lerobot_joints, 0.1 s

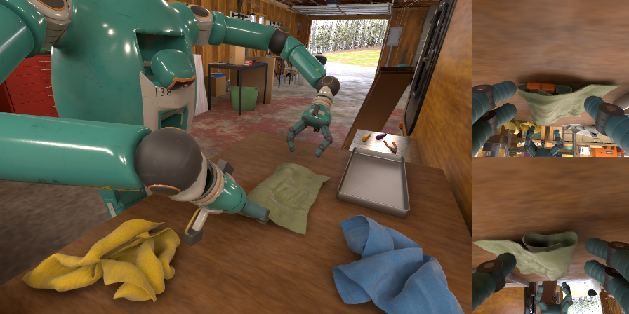R joints 45 58 -43 90 109 -63 -159, 462 -167 854, -1 72 -70, -100 -1 0, 63, tips 0 -40 145, 12 40 147, -12 39 147. L joints 67 70 -81 88 -40 48 2, 465 204 852, 0 -72 -70, 100 1 -1, 62, tips 0 40 145, 12 -39 146, -12 -39 146. Torso joints 482. Base. Camera 655 -511 1138, -47 78 -41, 85 53 3
{"right_j1.pos": 45.4, "right_j2.pos": 58.0, "right_j3.pos": -43.4, "right_j4.pos": 89.8, "right_j5.pos": 109.2, "right_j6.pos": -63.4, "right_j7.pos": -158.6, "right_grip.pos": 50, "right_thumb_x.pos": 0.0, "right_thumb_y.pos": -40.4, "right_thumb_z.pos": 145.4, "right_index_x.pos": 11.5, "right_index_y.pos": 39.6, "right_index_z.pos": 146.6, "right_middle_x.pos": -11.5, "right_middle_y.pos": 39.5, "right_middle_z.pos": 146.8, "left_j1.pos": 66.9, "left_j2.pos": 70.0, "left_j3.pos": -81.1, "left_j4.pos": 87.7, "left_j5.pos": -40.2, "left_j6.pos": 48.5, "left_j7.pos": 2.3, "left_grip.pos": 49, "left_thumb_x.pos": 0.0, "left_thumb_y.pos": 40.0, "left_thumb_z.pos": 145.2, "left_index_x.pos": 11.5, "left_index_y.pos": -38.7, "left_index_z.pos": 146.1, "left_middle_x.pos": -11.5, "left_middle_y.pos": -39.0, "left_middle_z.pos": 146.2, "t1.pos": 482.1, "forward.pos": 0.0, "left.pos": 0.0, "turn_left.pos": 0.0}

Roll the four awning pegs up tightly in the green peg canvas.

{"right_j1.pos": 50.6, "right_j2.pos": 58.2, "right_j3.pos": -46.9, "right_j4.pos": 93.0, "right_j5.pos": 103.4, "right_j6.pos": -64.3, "right_j7.pos": -149.6, "right_grip.pos": 44, "right_thumb_x.pos": 0.0, "right_thumb_y.pos": -36.5, "right_thumb_z.pos": 145.4, "right_index_x.pos": 11.5, "right_index_y.pos": 36.5, "right_index_z.pos": 146.6, "right_middle_x.pos": -11.5, "right_middle_y.pos": 36.5, "right_middle_z.pos": 146.8, "left_j1.pos": 74.5, "left_j2.pos": 69.7, "left_j3.pos": -86.5, "left_j4.pos": 91.2, "left_j5.pos": -46.8, "left_j6.pos": 46.7, "left_j7.pos": 12.2, "left_grip.pos": 44, "left_thumb_x.pos": 0.0, "left_thumb_y.pos": 36.1, "left_thumb_z.pos": 145.2, "left_index_x.pos": 11.5, "left_index_y.pos": -35.7, "left_index_z.pos": 146.1, "left_middle_x.pos": -11.5, "left_middle_y.pos": -35.2, "left_middle_z.pos": 146.2, "t1.pos": 482.6, "forward.pos": 0.0, "left.pos": 0.0, "turn_left.pos": 0.0}
